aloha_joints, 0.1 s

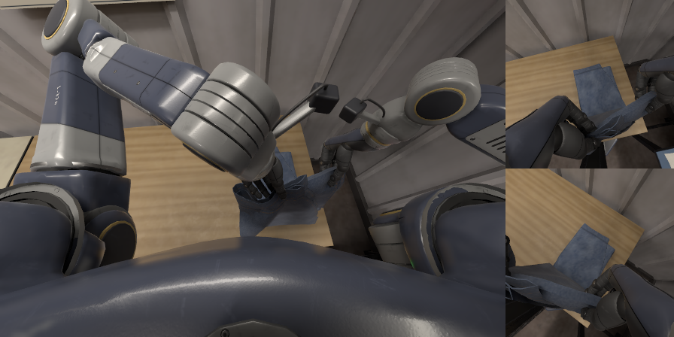R joints 78 94 -76 132 111 -86 50, 241 -185 1217, -61 13 -78, 78 22 -58, 5, tips 12 33 125, 22 52 126, 3 54 127, -13 49 122, -28 49 109. L joints 4 102 -67 126 100 -97 153, 196 -56 1269, -41 -44 -80, -79 -26 55, 4, tips 14 -34 126, 21 -51 126, 4 -54 127, -13 -48 122, -28 -49 110. Torso joints 769. Base. Head 0 66. Camera 93 -2 1607, 41 0 -91, 0 -100 0
[0.062, 1.784, -1.168, 2.192, 1.739, -1.688, 2.666, 0.04, 0.014, -0.034, 0.126, 0.021, -0.051, 0.126, 0.004, -0.054, 0.127, -0.013, -0.048, 0.122, -0.028, -0.049, 0.110, 1.364, 1.647, -1.328, 2.303, 1.942, -1.506, 0.867, 0.06, 0.012, 0.033, 0.125, 0.022, 0.052, 0.126, 0.003, 0.054, 0.127, -0.013, 0.049, 0.122, -0.028, 0.049, 0.109, 0.769, 0.000, 0.000, 0.000, 0.001, 1.150]

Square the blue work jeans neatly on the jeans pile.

[0.065, 1.790, -1.164, 2.187, 1.747, -1.687, 2.661, 0.00, 0.017, -0.058, 0.117, 0.020, -0.039, 0.121, 0.005, -0.044, 0.122, -0.013, -0.047, 0.122, -0.028, -0.049, 0.110, 1.364, 1.649, -1.319, 2.303, 1.949, -1.514, 0.870, 0.00, 0.017, 0.055, 0.118, 0.020, 0.040, 0.121, 0.004, 0.047, 0.123, -0.012, 0.048, 0.121, -0.028, 0.049, 0.109, 0.748, 0.000, 0.000, 0.000, 0.001, 1.149]
